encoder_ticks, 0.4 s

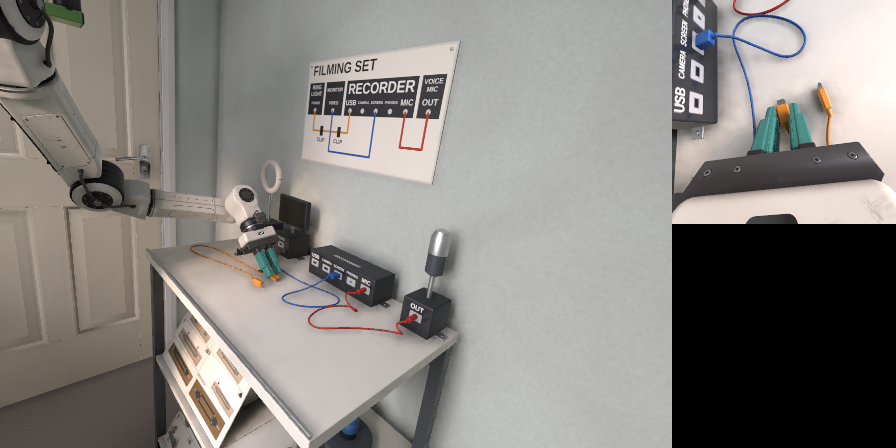R joints -60 35 76 71 -74 -73 -87, 816 -39 22, 11 -64 -76, -99 -2 -12, 18. Torso joints 525. Base. Camera 354 -712 383, 69 68 -25, 72 -69 12
1361,2441,2907,2854,1201,1215,1062,18,525,0,0,2048

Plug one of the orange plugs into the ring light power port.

1423,2474,2883,2787,1167,1175,1029,18,525,0,0,2048
